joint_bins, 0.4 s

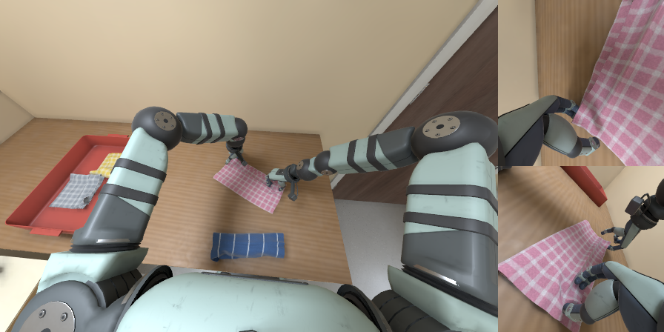R joints 115 20 29 109 4 4 -69, 461 -75 18, -4 -7 -100, 51 86 -8, 34, tips 13 16 105, 20 63 106, 5 63 105, -8 34 55. L joints 104 4 46 72 53 -3 -58, 572 130 27, -17 51 -84, -80 42 42, 34, tips 12 -16 105, 20 -63 106, 5 -63 105, -8 -34 55. Torso joints 715. Base. Head 5 55. Camera 127 6 637, 57 5 -82, 9 -100 0

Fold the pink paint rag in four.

130 131 126 131 127 129 126 108 128 128 128 128 128 128 128 128 128 128 128 128 128 127 128 126 128 127 127 108 128 128 128 128 128 128 128 128 128 128 128 128 128 128 128 128 128 128
